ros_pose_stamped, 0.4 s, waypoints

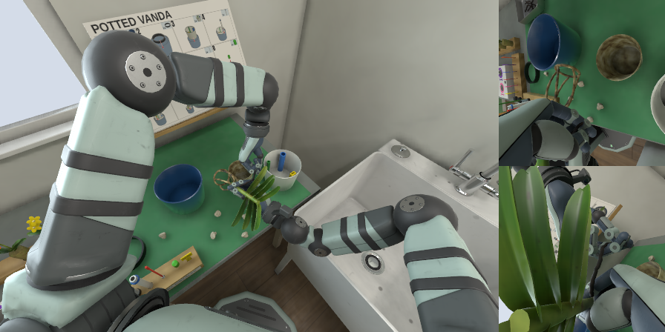R 397 143 985, -24 95 22, 97 25 -5, 0, tips 8 42 100, 16 36 102, 4 39 52, -8 37 47. L 472 72 995, -15 -60 -79, 41 -76 50, 0, tips 14 -50 97, 21 -47 105, 4 -38 102, -8 -34 54. Base. Head 15 51. Camera 129 19 1446, 60 16 -78, 25 -97 0
right_pose: {position: {x: 0.3973, y: 0.1427, z: 0.9854}, orientation: {x: -0.396, y: -0.483, z: -0.466, w: 0.627}}
right_gripper: {position: 0.0000}
right_thumb: {thumb_x: 0.0076, thumb_y: 0.0421, thumb_z: 0.0998}
right_index: {index_x: 0.0163, index_y: 0.0358, index_z: 0.1018}
right_middle: {middle_x: 0.0045, middle_y: 0.0386, middle_z: 0.0522}
right_ring: {ring_x: -0.0085, ring_y: 0.0366, ring_z: 0.0466}
left_pose: {position: {x: 0.4718, y: 0.0716, z: 0.9950}, orientation: {x: 0.929, y: 0.177, z: -0.138, w: 0.296}}
left_gripper: {position: 0.0000}
left_thumb: {thumb_x: 0.0143, thumb_y: -0.0502, thumb_z: 0.0974}
left_index: {index_x: 0.0210, index_y: -0.0467, index_z: 0.1050}
left_middle: {middle_x: 0.0045, middle_y: -0.0379, middle_z: 0.1017}
left_ring: {ring_x: -0.0083, ring_y: -0.0337, ring_z: 0.0535}
base: {forward: 0.0000, left: 0.0000, turn_left: 0.000}
head: {pan: 0.255, tilt: 0.895}

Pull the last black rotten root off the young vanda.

right_pose: {position: {x: 0.3905, y: 0.1478, z: 0.9817}, orientation: {x: -0.397, y: -0.482, z: -0.458, w: 0.633}}
right_gripper: {position: 0.0003}
right_thumb: {thumb_x: 0.0145, thumb_y: 0.0514, thumb_z: 0.0963}
right_index: {index_x: 0.0173, index_y: 0.0256, index_z: 0.0962}
right_middle: {middle_x: 0.0052, middle_y: 0.0382, middle_z: 0.0520}
left_pose: {position: {x: 0.4754, y: 0.0678, z: 0.9986}, orientation: {x: 0.930, y: 0.172, z: -0.132, w: 0.297}}
left_gripper: {position: 0.0002}
left_thumb: {thumb_x: 0.0188, thumb_y: -0.0739, thumb_z: 0.0774}
left_index: {index_x: 0.0144, index_y: -0.0215, index_z: 0.0909}
left_middle: {middle_x: 0.0036, middle_y: -0.0232, middle_z: 0.0918}
left_ring: {ring_x: -0.0083, ring_y: -0.0337, ring_z: 0.0507}
base: {forward: 0.0000, left: 0.0000, turn_left: -0.001}
